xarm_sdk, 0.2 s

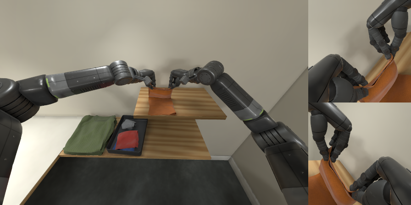R 600 -95 450, 39 25 -89, 74 49 46, 0, tips 15 39 125, 26 46 124, 4 52 126, -12 47 122, -28 49 109. L 600 11 449, 39 -25 -89, -74 49 -46, 0, tips 17 -38 125, 23 -52 126, 4 -49 126, -13 -47 121, -28 -49 109. Base. Head 0 35. Camera 82 0 707, 81 0 -58, 0 -100 0
right.set_servo_cartesian([599.8, -94.8, 450.2, 152.4, 0.1, 123.3])
right.set_gripper_position(0)
right.move_thumb(14.8, 38.8, 124.7)
right.move_index(25.6, 46.4, 124.4)
right.move_middle(3.9, 52.3, 126.3)
right.move_ring(-12.3, 47.0, 122.0)
right.move_little(-28.1, 48.7, 109.2)
left.set_servo_cartesian([599.6, 10.7, 449.3, -152.3, 0.2, -123.2])
left.set_gripper_position(0)
left.move_thumb(16.7, -38.2, 125.5)
left.move_index(23.5, -51.9, 126.2)
left.move_middle(3.6, -49.5, 125.9)
left.move_ring(-12.9, -47.2, 121.5)
left.move_little(-27.6, -49.3, 108.7)
base.move(0.0, 0.0, 0.0)
head.move(0.1, 35.4)

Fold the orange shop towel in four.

right.set_servo_cartesian([575.3, -97.2, 440.1, 153.2, 0.2, 122.7])
right.move_thumb(17.6, 63.2, 114.6)
right.move_index(20.0, 36.5, 119.8)
right.move_middle(4.5, 43.9, 122.4)
right.move_ring(-12.3, 47.3, 122.0)
right.move_little(-27.9, 49.4, 109.2)
left.set_servo_cartesian([575.3, 9.6, 439.1, -153.3, 0.2, -122.6])
left.move_thumb(17.3, -64.0, 114.9)
left.move_index(19.2, -35.7, 119.1)
left.move_middle(4.1, -42.4, 122.3)
left.move_ring(-12.9, -47.9, 121.4)
left.move_little(-27.5, -49.2, 108.7)
base.move(0.0, -0.2, 0.0)
